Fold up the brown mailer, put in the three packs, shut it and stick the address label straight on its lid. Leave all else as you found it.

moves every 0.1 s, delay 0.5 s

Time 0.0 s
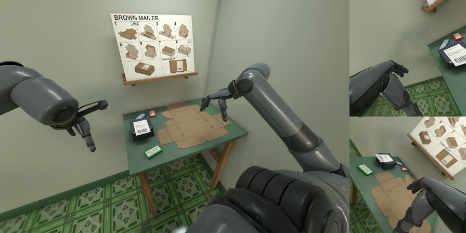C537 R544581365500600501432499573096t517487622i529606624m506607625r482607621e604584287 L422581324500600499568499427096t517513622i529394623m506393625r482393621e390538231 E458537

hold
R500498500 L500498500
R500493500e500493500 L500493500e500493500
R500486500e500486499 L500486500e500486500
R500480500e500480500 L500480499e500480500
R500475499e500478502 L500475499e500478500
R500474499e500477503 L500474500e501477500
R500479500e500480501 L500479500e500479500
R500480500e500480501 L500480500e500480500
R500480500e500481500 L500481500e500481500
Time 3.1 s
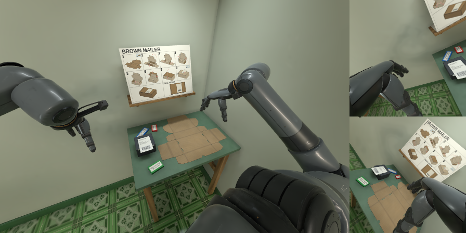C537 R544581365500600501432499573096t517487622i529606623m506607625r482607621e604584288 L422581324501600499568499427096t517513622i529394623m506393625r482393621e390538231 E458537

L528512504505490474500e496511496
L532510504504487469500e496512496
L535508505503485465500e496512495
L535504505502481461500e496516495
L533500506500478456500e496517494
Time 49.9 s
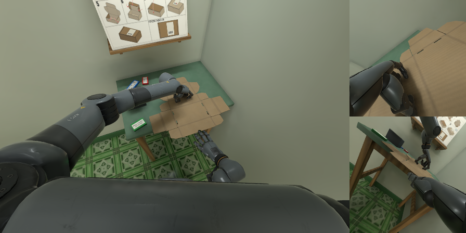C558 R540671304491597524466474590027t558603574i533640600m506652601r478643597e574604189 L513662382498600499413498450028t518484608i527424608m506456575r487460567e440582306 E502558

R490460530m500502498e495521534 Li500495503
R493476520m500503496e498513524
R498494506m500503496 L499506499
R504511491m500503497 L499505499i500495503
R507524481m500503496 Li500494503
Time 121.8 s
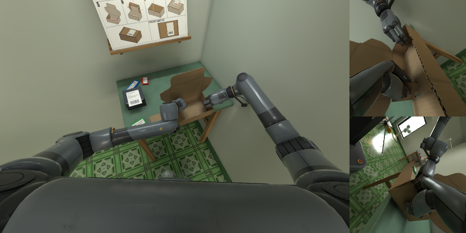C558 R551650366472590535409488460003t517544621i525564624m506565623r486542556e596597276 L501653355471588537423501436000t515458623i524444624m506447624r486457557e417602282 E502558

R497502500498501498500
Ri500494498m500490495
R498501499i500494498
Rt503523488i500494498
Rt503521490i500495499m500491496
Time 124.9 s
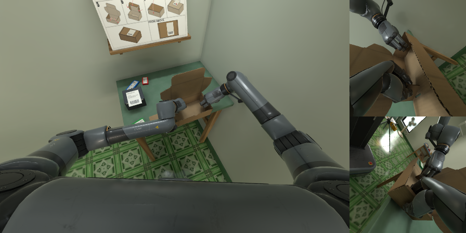C558 R550651366487595530407500462005t517542622i525563623m506563622r486543556e595595280 L500649352475590537417500445008t516464623i525438625m506441625r486458558e412599283 E502558

L505488497r500501502
hold
hold
L499501502
Rt502511496i500496499
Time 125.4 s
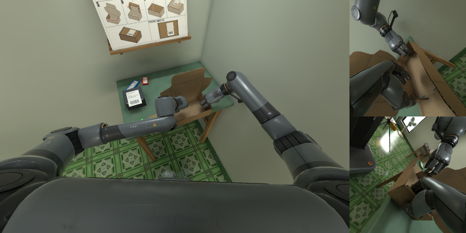C558 R550651366487595530407500462005t517542622i525563623m506563622r486543556e595595280 L503639348476590536417499445043t517483623i526423625m506423625r487459565e412597285 E502558

R498510499497500499500t501504499i500499500m500499500
R497509498496501498500t500499500i500501500m500501500r500500501
R496509498496501498500t500499500i500501500m500502500r500500501
R497508498496501499500t500499499i500503500m500503500r500500501
R498506498496501499500t500500499i500503500m500503500r500500501
R498505497497501498500t500495499i501506500m500506500r500499502
Rt501483500i501512501m500512502r500499504
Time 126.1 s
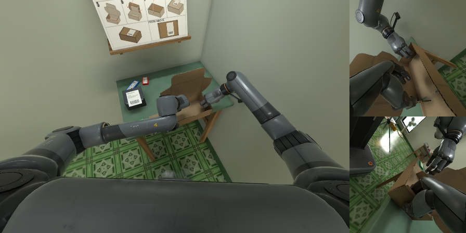C558 R550651366488595529407500462006t517540623i525563624m506563623r486543556e594595280 L503638348475590536417499444044t517484623i526423625m506423625r487460566e412597285 E502558

R500504498498501499500t501481500r500498509
Rt501486500i501506500m500505501r500499508
R502503499t500496500i500500501m500500501r500499507
Rt500501500i500498500m500498500r500500507
Rr500500508
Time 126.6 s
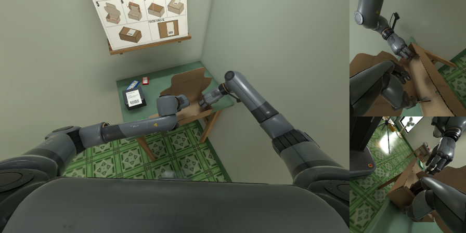C558 R548652365490596526407500464020t516532623i526569624m506570623r486542556e594595280 L503638347475590536417499444044t517484623i526423625m506423625r487460566e412597284 E502558

Rr500500509
Rr500501508
R500507498
R500504498 L500501501
R500500498
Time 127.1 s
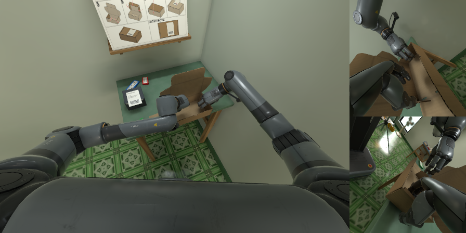C558 R548651365490596525407500465041t517518623i526575625m506576625r487540565e594594280 L503638347475590536417499444044t517484623i526423625m506423625r487460566e412597285 E502558

R500493499496500498500r500501504
R500485500493500497500r500502502
R500473501491500496500r500500496
R499467501491500496500r500499494
R499477500494500498500r500499495
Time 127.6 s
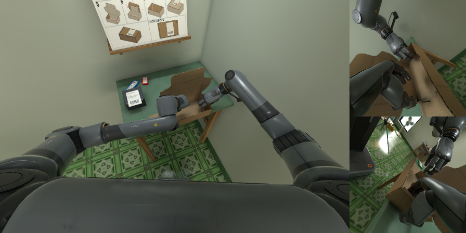C558 R548650365490596525406499465040t517518623i526575624m506575624r487540570e594594280 L503638347475590536417499444044t517484623i526423625m506423625r487460566e412597284 E502558

R500492500
Rr500500499
hold
hold
hold
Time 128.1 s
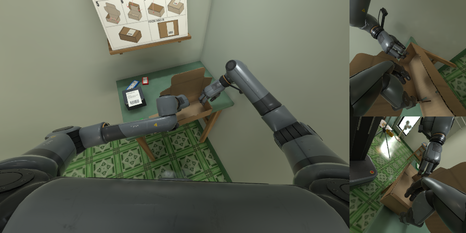C558 R548638365495599513406500465040t517518623i526575624m506575624r487540569e594589286 L504638347475590536417499444044t517484623i526423625m506423625r487460566e412597284 E502558

R499500499 L500500499
R499499498 L500499498
hold
R500499499
hold
hold
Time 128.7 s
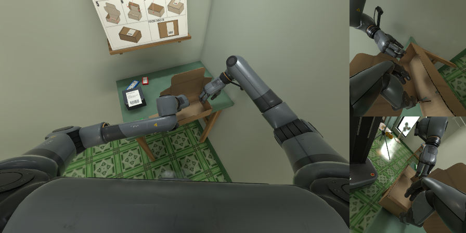C558 R548637365495599512406499465040t517518623i526575624m506575624r487540567e594589286 L504638347475590536417499444044t517484623i526423625m506423625r487460566e412597284 E502558

R495500500498503501500t500502500i500498500m500498500 L498497499499493495500
R491499500497507503500t500504500i500496500m500495500 L497494499499487491500e499507491
R488498499497508504500i500496500 L496493498499485490500
R488499499497508505500t500504500i500496500m500495500 L496493498500485490500
R489499500497509505500i500497500 L495494498500484490500
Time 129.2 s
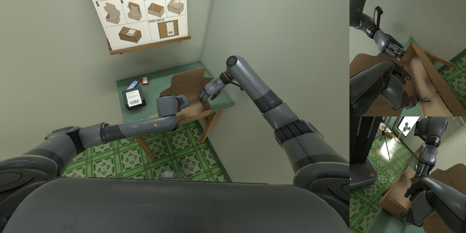C558 R548637364495599512406499465040t517518623i526575624m506575624r487540567e594589285 L503638347475590535418500443044t517484623i526423625m506423625r487460566e412597284 E502558

R490499500497509504500t500503500 L495494498500484489500
R489499500497508504500m500498500 L495494498499485489500
R489500499497508505500t501514497i499493499m500493498r500500498 L495494497499485490500
R489499500497509505500t500501500i500499500m500499500r500500499 L494494497500485490500
R490499500497509504500t501510498i500495499m500495499r500500498 L494495497500485490500
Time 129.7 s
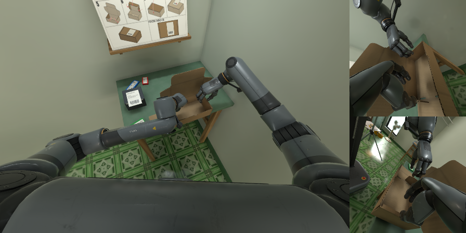C558 R542636364489599507403491479029t517523623i526569624m506569624r487540567e593591284 L502635346483594529436512424044t517484623i526423625m506423625r487460566e412602278 E502558

R490500499498508504500t499494502i500503501m500504501r500500501 L494496496500485490500
R490502499498507504500i500503501 L494497494499484491500e505508487
R491505499498506504500 L494498492500484492500
R492509499498506503500 L495501489501484494500
R493515499498504502500 L495506485502483496500
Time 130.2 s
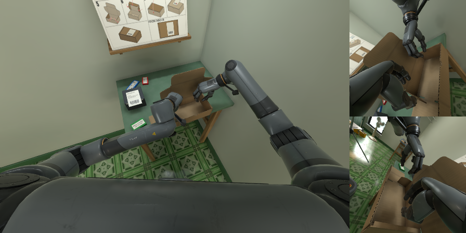C558 R535636364481598503402481498015t518532622i525564624m506564624r487540565e592594282 L499631344496597525467522408044t517484623i526423625m506423625r487460566e414608269 E502558

R494520499499502501500 L496508482502483498500
R495524498 L496509480502482500500
R496526498 L496511478503482500500
R496527498 L496512476503482500500
R497525498 L496511478502483501500e514507487
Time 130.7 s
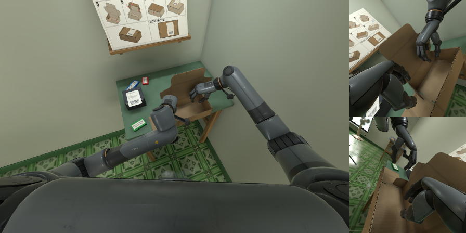C558 R531640363476597502403476508026t517526624i525568625m506568624r487540567e590598279 L496632339501597526496526403044t517484623i526423625m506423625r487460566e419614260 E502558

R497515498 L498507486501489501500
R499505500
hold
hold
hold
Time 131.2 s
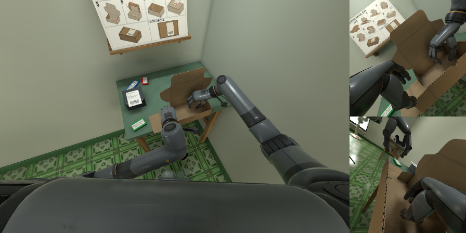C558 R529654363476597502403476508025t517526624i525568625m506568624r487540567e586601279 L494637326491595530530531410044t517484623i526423625m506423625r487460566e426619251 E502558

hold
L500500502
Rt500498500
hold
L499501501
hold
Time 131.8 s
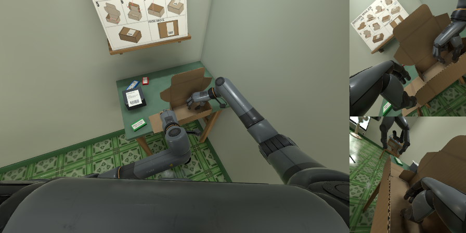C558 R529654363476597502403476508025t517526624i525568625m506568624r487540567e586601279 L494638326491595529531531410044t517484623i526423625m506423625r487460566e427619250 E502558

R500504499
R500506499
R500509499
R499511499
R499513499t500497501
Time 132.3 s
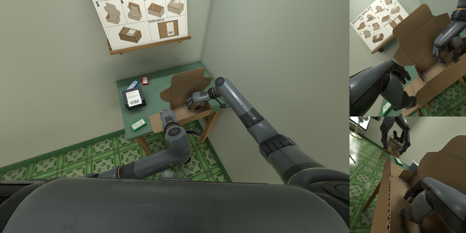C558 R529654363476597502403476508026t517526623i525568625m506568624r487540567e586601279 L493638326491595529531531410044t517484623i526423625m506423625r487460566e427619251 E502558

R499514499
R498515499t499495502 L500501502
hold
Rt499494502
R498515499t499493502
hold
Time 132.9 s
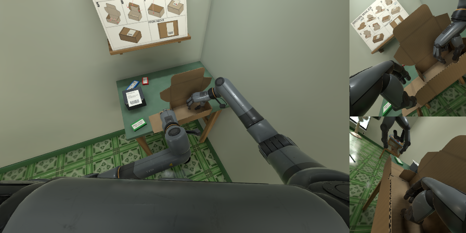C558 R529655364477597502403477508023t517528623i525568625m506568624r487540567e585601280 L493638327491595530531531410044t517484623i526423625m506423625r487460566e427619251 E502558

Rt498492502 L500504503
L500519506499497500500
R499516499t498492502 L498534511499495500500
Rt498492502 L494530522498495500500
Rt498491502 L490517533496497499500e502498514
L494506541492499497500e505497523
Rt497490501 L500501544490500496500
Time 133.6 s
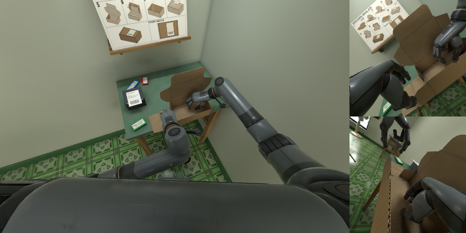C558 R529654364477597502403477508024t518527623i525568625m506568624r487540567e585601280 L494639327491595530531531410044t517484623i526423625m506423625r487460566e428619251 E502558

R499517499 L514500541489501495500
L527501532489501495500e528492533
Rt497491501 L537501517492500497500t500497500e529492528
L539500504495500498500e529495517
L526501500t501498501
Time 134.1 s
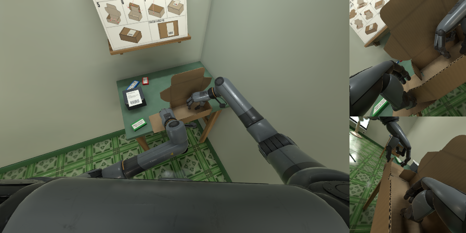C558 R529654364477597502403477508024t518527624i525568625m506568624r487540567e586601281 L491649341491597521538522410046t517485623i526423625m506423625r487460566e432619260 E502558

Rt497491502 L510499501i500499500
Rt497490502 L500483503501500500500t501501500
L496467503503500501500
Rt496489502 L489465496505500502500t501502500
L481472486508500504500
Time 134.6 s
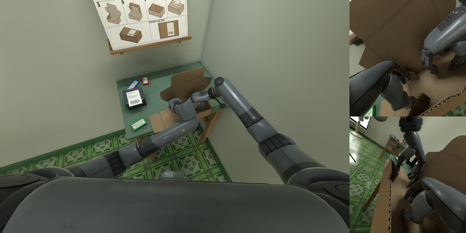C558 R529654364478597502403477509025t517526623i525568625m506568624r487540567e585601280 L506649350497600506538507408042t516482623i526424625m506423625r487460566e446616271 E502558

L473485474511499505500t500501500e467506481
Rt496488501 L468497466514499506500
L470508462516500507500
L474516463517500508500
L480521470517499508500e468496477
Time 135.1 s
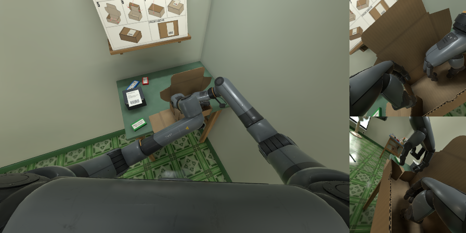C558 R529654364477597502403477509024t517527624i525568625m506568624r487540567e585601280 L504636348495599513538514408043t517483624i526423625m506423625r487460566e442616270 E502558

Rt497489501 L484524479517499508500e476495486
L487526487517500508500
L489525491516500507500
L493516496509500504500
hold
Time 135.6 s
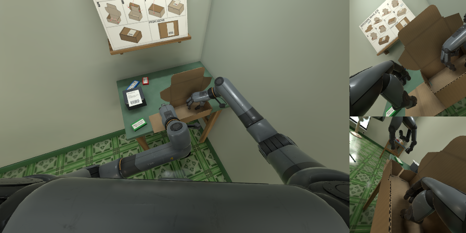C558 R529654364477597502403477508026t517526623i525568625m506568624r487540567e586601281 L489636329484590541534544417044t517484624i526423625m506423625r487460566e422617255 E502558

L500503503
hold
R500516499 L500502503500500500500
hold
L500508504t500505500i500495500m500494500
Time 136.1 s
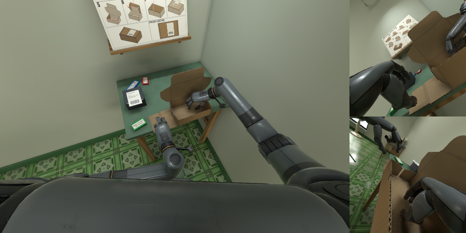C558 R529654364477597502403477509026t517525623i525568625m506568624r487540567e585601280 L483645323475574562529567431044t517484624i526423625m506423625r487460566e417616252 E502558

Rt497489502 L498520505t500508500i501492500m500492500
L497528506
L496529508
L495524511499500500500
L494517514
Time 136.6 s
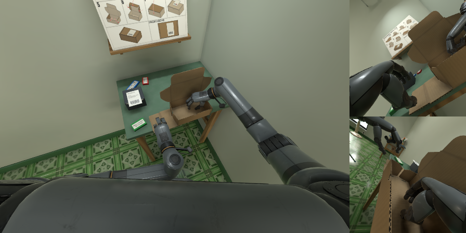C558 R529654364477597502403477509026t517525623i525568625m506568624r487540567e585601280 L483645323475574562529567432045t517484624i526423625m506423625r487460566e417616252 E502558

L493510518e498498509
Rt497490502 L492505521e496497511
L493497518e495496508
L496486510
L498474503
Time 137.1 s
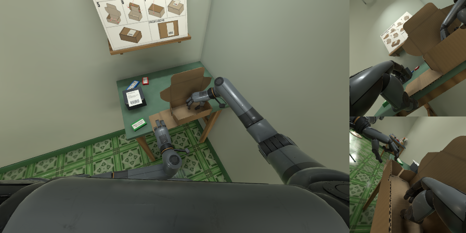C558 R528654364477597502403477509026t517525624i525568625m506568624r487540567e585601280 L480658326474574562529567432060t517491624i527415625m506415625r487460566e419616252 E502558

Rt497489501 L496465501499500500500
L499460504497500499500t499499500
Rt497489500 L507457509495500498500e500498509
L517459514494500498500e512502517
L528465519493500498500t500497500e526506520
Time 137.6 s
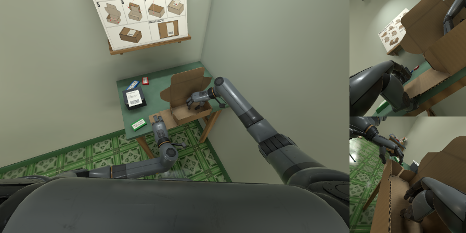C558 R529654364477597502403477509025t517526624i525568625m506568624r487540567e585601280 L477653332475574562529567431061t517492624i527415625m506415625r487460566e415614255 E502558

L536473521493500498500t501497500e537507523
L540482522493500497500t501497500e543505524
L539491522494500497500e542503522
Rt498491502 L535498520494499498500t501498500e537500517
L527504519492499497500
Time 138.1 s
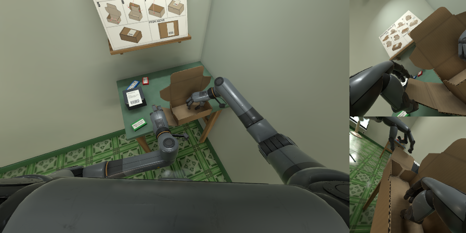C558 R529654364478597502403477509026t516525623i525568625m506568624r487540567e586601280 L482633335477580556530561426061t516493624i527415625m506415625r487460566e419614260 E502558

L519509517487499494500
L513513515484500493500t503499500
L510514513484503493500
L507515510484507494500t504501500
L503515506485510495500
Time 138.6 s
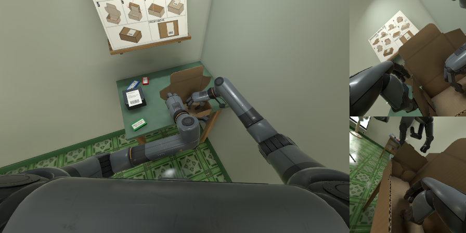C558 R529654364477597502403477509026t517526623i525568625m506568624r487540567e585601280 L501626345480587546534550420059t516491623i527415625m506415625r487460566e439615271 E502558

L499515503487513496500e486499502
L496515501489514497500t502503501e479498503
L495513500491515498500t501503501e479499500
L496511499493517499500t499502500
L497509499495518499500t498500500i500501500
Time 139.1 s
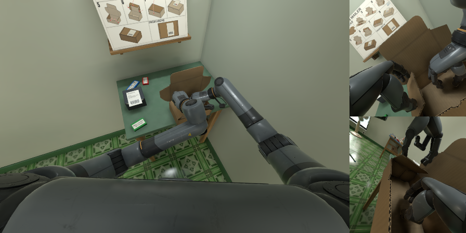C558 R529654364477597502403477508025t517526623i525568625m506568624r487540567e585601280 L507633349492598520532521408057t517489623i527415625m506415625r487460566e445615272 E502558

L496507500497519500500i500502500
L496507500499519500500
L496507500499519500500i500502500
L497506500498519500500
L497506501498519501500
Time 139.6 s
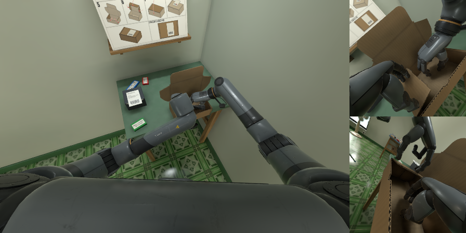C558 R529654364477597502403477508025t517526623i525568625m506568624r487540567e585601280 L506638347499600504505504400061t518492624i527414625m506415625r487460566e434615272 E502558

L497507502499519501500
L497507502499519500500
L496507501498519500500
L495508501498519500500i500499500e481488507
L496508501499519500500e482487508
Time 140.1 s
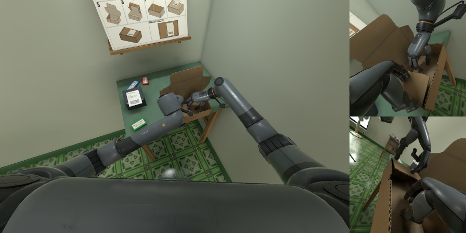C558 R529654364477597502403477508025t517526623i525568625m506568624r487540567e585601280 L504641345500600502469501405060t517492624i527415625m506415625r487460566e424612271 E502558

Rt498490501 L496508501499519500500
L496508502499519500500
L495509502499519500500
L496509501499519500500
L497509502499519500500
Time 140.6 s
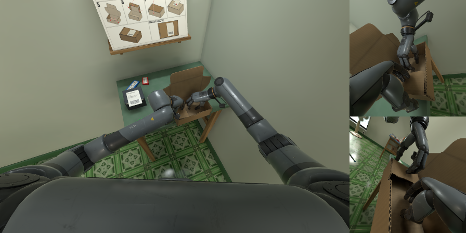C558 R529654364477597502403477508025t517526623i525568625m506568624r487540567e585601280 L501643344500600501434500425060t517492624i527415625m506415625r487460566e414606274 E502558

L497508502499515500500m500502500
Rt498491502 L498506502
L500504502498501501500
Lm500503500
hold
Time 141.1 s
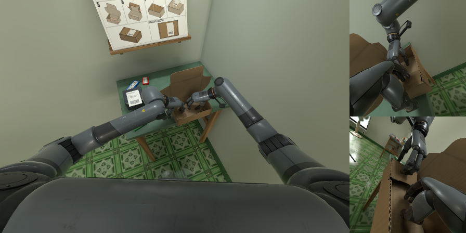C558 R529654364477597502403477508026t517526623i525568625m506568624r487540567e585601280 L500646344500600501413501450061t517492624i527415625m506414625r487460566e408599279 E502558

L500505503502500501500t500496500i499505500m500501500
R500516499 L502507504506500504500m500499500
L502509505509500505500i500501500m500499500
L503509506510499506500t500497499i500499500
L503510506510499506500t500497499
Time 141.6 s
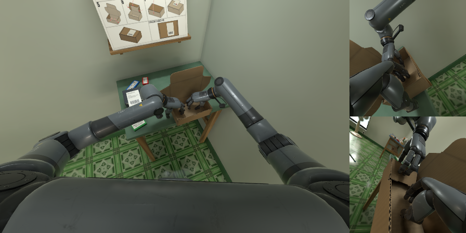C558 R529654364477597502403477508025t517526623i525568625m506568624r487540567e585601280 L499647344500600501409500458061t517492624i527415625m506414625r487460566e407598280 E502558

L502509506510499505500t500496500
L501509505509499505500t500496500
L501508504509500505500
L501508503508500504500t499497500
L500508503507499504500t499497500
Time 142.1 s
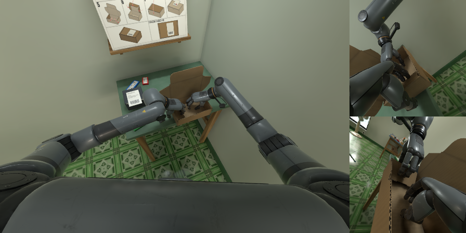C558 R529654364477597502403477508025t517526623i525568625m506568624r487540567e585601280 L500649345493599515409500459055t517487623i527416624m506414624r487460566e409601279 E502558

L500507502506499503500
L500505502506500503500t500498500
L500505502505500503500t500498500
L500504502503499502500t500498500
Lt500498500
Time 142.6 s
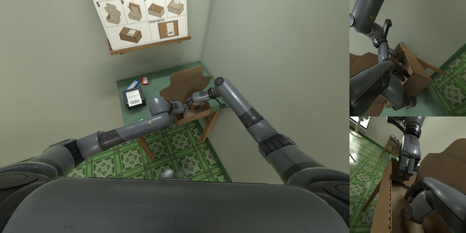C558 R529654364477597502403477508025t517526623i525568625m506568624r487540567e585601280 L500652346486594531409500459051t517482623i527415624m506414624r487460566e411604275 E502558

Rt498490501 L499503503t500498500
L499503503500500500500t500498500
Lt500498500
Lt500498500
L499503503t500498500
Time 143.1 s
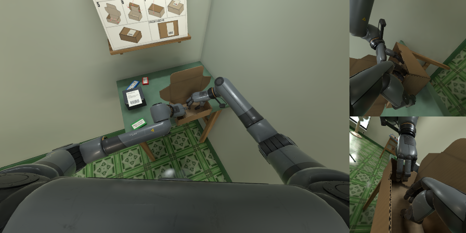C558 R529654364477597502403477508025t517526623i525568625m506568624r487540567e585601280 L500653346482590539409499458048t517479623i527415624m506414624r487460566e412606273 E502558

L498503502t500502500
Lt501497499i500504500m500503500r500500499
Lr500499498
Lm500503500
Lt500498500i500504500m500502500
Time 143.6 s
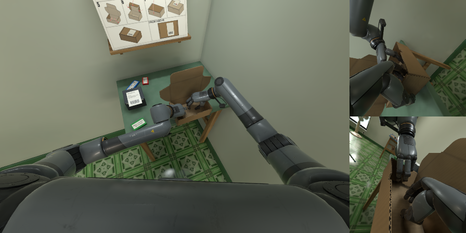C558 R529654364477597502403477508025t517526623i525568625m506568624r487540567e585601280 L500653346482590539409500458045t517476623i527415624m506414624r487460566e412606273 E502558

Rt497490502 Lt500498500i500505500r500500499
Lm500501500
Lt500498500i500505500m500502500
hold
Li500505500
Lt500499500m500501500
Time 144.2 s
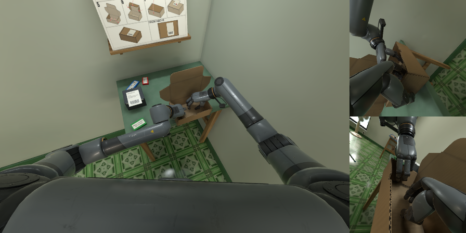C558 R529654364477597502403477508025t517526623i525568625m506568624r487540567e585601280 L500654346482590539409500458040t517473623i527416624m506417624r487459565e411606272 E502558

Lt500499500i500505500m500502500
Rt498490502 Lt500498500
Li500505500
hold
Lt500497499i500505499m500501499
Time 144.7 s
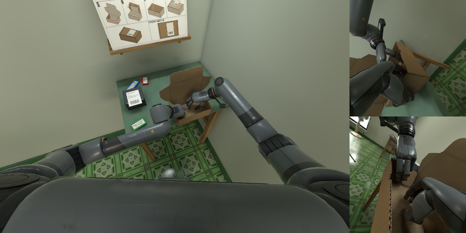C558 R529654364477597502403477508025t517526623i525568625m506568624r487540567e585601280 L500654346482590539409500458036t518470623i527418625m506419625r487459564e411606272 E502558

Lt500496499i500506500m500502500
Lt500495499m500502500r500500499
Lt500494499i500506500m500503500
Lt500493498i500506499m500503499
Lt501492498i499507499m500504499r500500499
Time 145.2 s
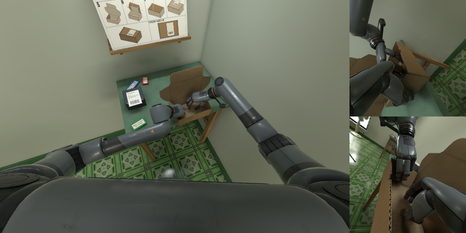C558 R529654364477597502403477508025t517526623i525568625m506568624r487540567e585601280 L500654346482590539409500458033t518470623i527420625m506421624r487459564e411606272 E502558

Lt501490497i499507499
Lt501490497i499507499m500503499r500499498
L501501503t501488496i500507499m500503499r500499498
Lt501487496i500507499m500503499r500499498
Lt501487496m500503500r500500498
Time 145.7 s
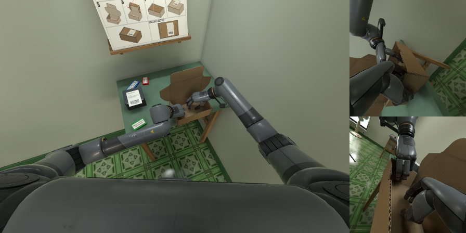C558 R529654364477597502403477508025t517526623i525568625m506568624r487540567e585601280 L500654346482590539409500458027t517467622i526423625m506425624r487459563e411606272 E502558

Lt501486496i500506499m500503500
Lt501485495i500507499m500504500
Lt502483494i499508499m500504499r500500501
L503500504t502482494i499509499m500505499
Lt502481493i499510498m500506498
